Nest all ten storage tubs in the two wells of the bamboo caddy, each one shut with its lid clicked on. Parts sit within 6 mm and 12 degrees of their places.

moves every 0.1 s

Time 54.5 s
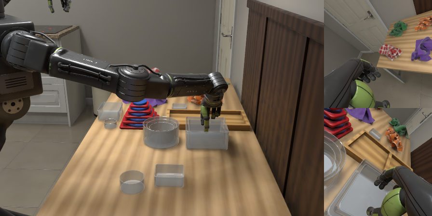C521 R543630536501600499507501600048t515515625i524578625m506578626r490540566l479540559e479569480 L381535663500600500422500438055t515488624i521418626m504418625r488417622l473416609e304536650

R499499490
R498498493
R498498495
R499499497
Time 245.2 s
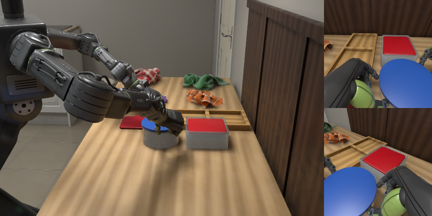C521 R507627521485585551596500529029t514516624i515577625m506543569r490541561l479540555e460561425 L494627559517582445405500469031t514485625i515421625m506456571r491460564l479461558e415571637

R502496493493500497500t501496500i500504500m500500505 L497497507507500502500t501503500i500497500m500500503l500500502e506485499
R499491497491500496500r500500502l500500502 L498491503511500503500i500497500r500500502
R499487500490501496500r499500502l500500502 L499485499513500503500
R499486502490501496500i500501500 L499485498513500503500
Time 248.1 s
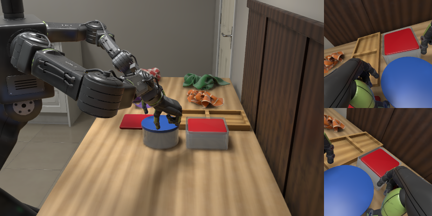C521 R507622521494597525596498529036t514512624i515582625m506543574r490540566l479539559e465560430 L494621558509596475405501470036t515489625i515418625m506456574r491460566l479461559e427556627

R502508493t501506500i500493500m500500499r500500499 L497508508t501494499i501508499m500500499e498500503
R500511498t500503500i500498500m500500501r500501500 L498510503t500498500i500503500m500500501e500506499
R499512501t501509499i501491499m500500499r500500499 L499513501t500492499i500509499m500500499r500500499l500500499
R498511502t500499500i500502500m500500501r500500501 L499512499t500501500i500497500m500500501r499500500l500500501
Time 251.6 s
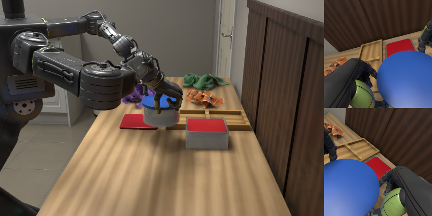C521 R507607522495597524596498528033t514514624i516580625m506543575r490540567l479539559e466556430 L495606556509597476405501470033t514487624i515421625m506456575r490460566l478461560e429546627

B507500494
R496497507 B508500493
Rt514504500i500496501 Lt515495500 B509500492
Rt515504500 B509500491
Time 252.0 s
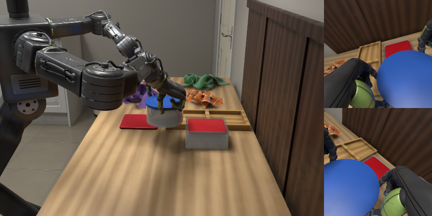C521 R510607521495597524596498526033t514514624i515580625m506543575r490540567l479539559e467556429 L499606555508597476404501472033t514486625i515421625m506456575r490460566l478461560e434546627

B509500490
Rt515505500 B510500490
Lt516495499i501504500 B510501491
Ri501496499 B510501491
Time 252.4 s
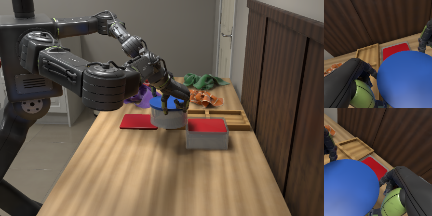C521 R513607519496597524597498524033t514514624i515580626m506543575r490540567l479539559e468556429 L503606553507597476403501475033t514486625i515420626m506456575r490460566l478461560e441546627

Lt516494499 B510500491
Rt516505499 B509500491
B508500492
B507500494
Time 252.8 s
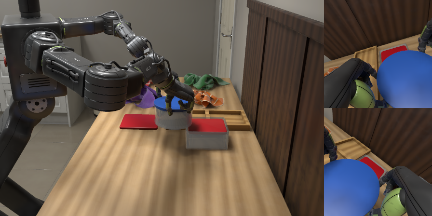C521 R517607517496597524598498521032t514514624i515579625m506543575r490540567l479539559e468556428 L508606552506597476402501478032t514486625i515420626m506456575r490460566l478461560e447546627

Lt516495499 B505500495
Ri502495500 B504500496
Rt516505500 Li500505499 B503500497
hold
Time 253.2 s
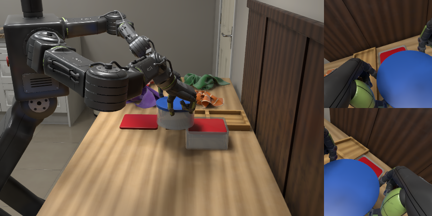C521 R518607516497597524598498520032t515514624i515579625m506543575r490540567l479539559e469556428 L510606551506597475402501479032t514486624i515420626m506456575r490460566l478461560e450546627

hold
Lt516494499 B501500498
Li501504500 B504500496
B506500495
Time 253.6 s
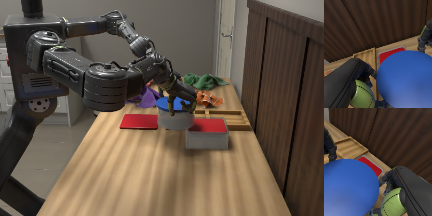C521 R519607515497597524598498519032t515514625i516579625m506543575r490540567l479539559e469556427 L510606550506597475402501480032t514486624i514421625m506456575r490460566l478461560e451546627

Rt516506499 B507500494
Ri500495500 Lt517494499i502504500 B507500493
B508500492
Li502504500 B509500491
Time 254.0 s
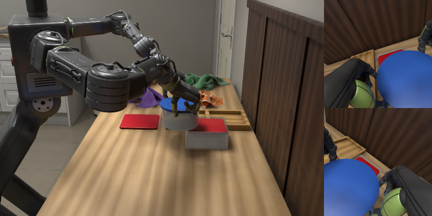C521 R522607514497597524598498517032t515515625i515579626m506543575r490540567l479539559e470556427 L514606549505597475402501482032t515486624i515421625m506456575r490460566l478461560e456546627

Ri501495499 B510500490
Rt516505499 B510500490
B510501490
B510501491
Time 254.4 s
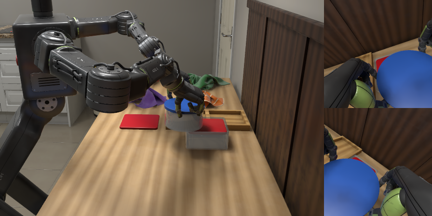C521 R525607511498597524599498514032t515515624i515579625m506543575r490540567l479539559e470556426 L518606547505597475401501485032t515486624i515420625m506456575r490460566l478461560e463546627

B510500491
Ri501496500 B509500492
Rt516505499 Lt516494499 B508500492
B506500494
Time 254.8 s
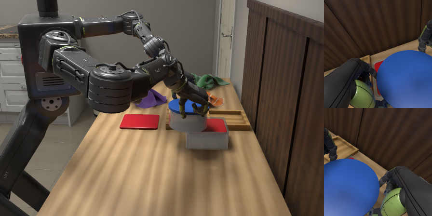C521 R528607509499597524599498512032t515515624i515579625m506543575r490540567l479539559e471556425 L522606545504597475401501487032t515486624i515420625m506456575r490460566l478461560e469546626

Ri501496500 B505500495
Li501505500 B504500496
hold
Rt515504499 Lt515494499 B501500499
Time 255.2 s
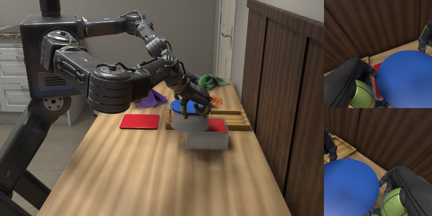C521 R529607508499597524599498511032t515515624i515579625m506543575r490540567l479539559e471556425 L524606544504597475401501489032t515486624i515420625m506456575r490460566l478461560e471546626

B503500498
B505500495
Li500505500 B506500494
B506500495
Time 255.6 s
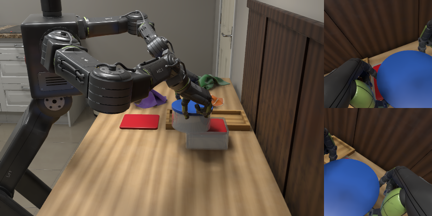C521 R530607507499597525600498509032t515515624i515579625m506543575r490540567l479539559e472556425 L526606543504597475401501490032t515485624i515420626m506456575r490460566l478461560e474546625

hold
Lt515495499
Rt515504500
hold
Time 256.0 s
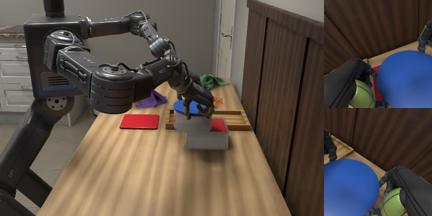C521 R531607507499597525600499509032t515515624i515579625m506543575r490540567l479539559e472556425 L527606543503597475400501490032t515486624i514421626m506456575r490460566l478461560e475546625

hold
Li502505499
hold
Lt514494500
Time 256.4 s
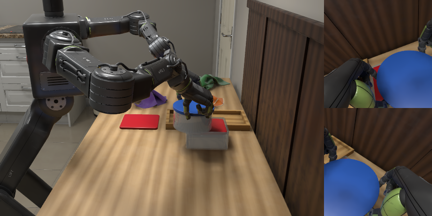C521 R531607507499597525600498509032t515514624i515579625m506543575r490540567l479539559e472556425 L527606543503597475400501490032t515486624i515421625m506456575r490460566l478461560e475546625

Rt514504499
Ri502497500
hold
Rt514504500 Li501504500
R498497508 L499496495
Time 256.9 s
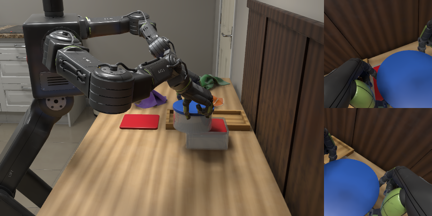C521 R531607507499597525600498509032t515514624i516579625m506543575r490540567l479539559e472556425 L526606543503597475400501490032t515486624i515421625m506456575r490460566l478461560e475546625

R501497513 L502496499
R506497519501499500500i501497500 L506496505499499499500
R512496528501498500500 L511497512499498499500
R517496536501497500500 L515497520498497499500t513493499
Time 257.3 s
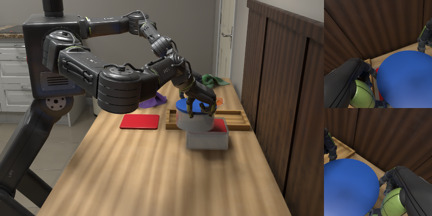C521 R535607512499597524599499510032t515514624i515579625m506543575r490540567l479539559e477557429 L530606547504597476401502489033t515486624i515421625m506456575r490460566l478461560e474547628

R525496546501496500500 L522497531498496500500
R532496555502495499500i500497500 L528496539498495500500e493498514
R535496559502495499500t513504500 L532496543498494499500
R535496560501495500500 L532496543498495499500
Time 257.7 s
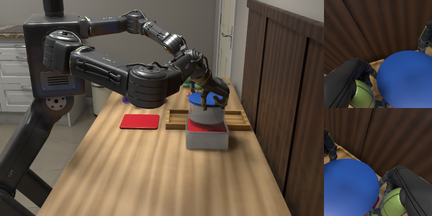C521 R550607530497597524599499517032t515515624i515580625m506543575r490540567l479539559e493560445 L542606566506597475402501482032t514485624i515420625m506456575r490460566l478461560e470547636

R535495560501495500500t513504500i501496500e532500559 L532496543499495499500
R534495561502494499500e527497561 L532495544499494499500
R534495561502495499500e522500566 L532495543499494499500
R532498559501495500500e516503570 L531498541499495499500t514495500
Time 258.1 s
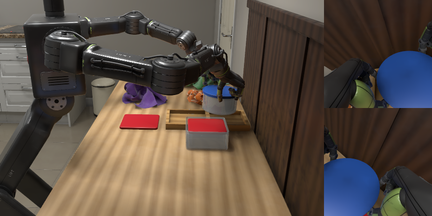C521 R565607549495597524597499524032t515515625i514580626m506543575r490540567l479539559e504560470 L555606585507597476403501475032t514485624i515420625m506456575r490460566l478461560e468548640

R525512550501496500500i502496500e508508562 L526512532498496499500i501505500
R516526537502497499500e502513548 L518524519498497498500
R505529523t512503499 L509528505
R498522513 L503522495
